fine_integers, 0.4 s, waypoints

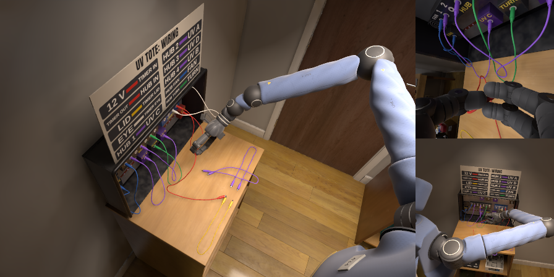R 795 -110 168, 9 78 -62, 24 -62 -74, 0, tips 0 -9 158, 15 8 159, -15 7 160. Base. Camera 311 341 1132, 41 -45 -79, -68 -73 7
79532,-10961,16800,-22431,-2273,-2344,0,0,-901,15849,1517,786,15896,-1517,738,16005,0,0,0

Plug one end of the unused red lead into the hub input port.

85725,-10405,18188,-19123,-5740,-7784,0,0,-649,15681,1517,804,15911,-1517,483,15919,3,-10,-4
